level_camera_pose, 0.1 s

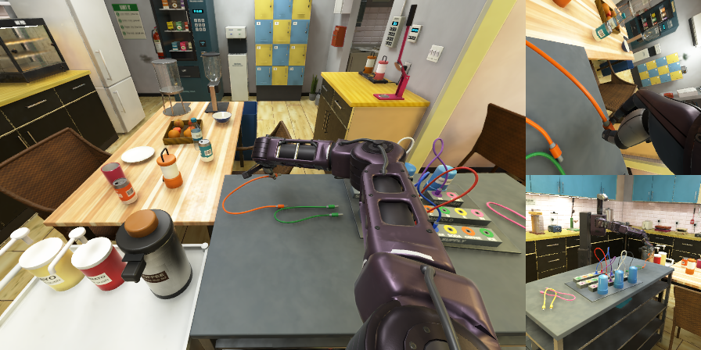R 35 456 582, 39 91 12, -29 0 96, 2, tips 13 29 104, 13 51 105, 6 37 52, -9 36 47, -18 35 43. Base. Head -37 38. Camera 594, 0 62 79, 100 0 0
R509614395539591512471500596002t500500500i500500500m500500500r500500500l500500500 B500500500 E500500

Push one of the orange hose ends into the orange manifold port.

R508609395523597507470500596000t501513496i502487496 E499500
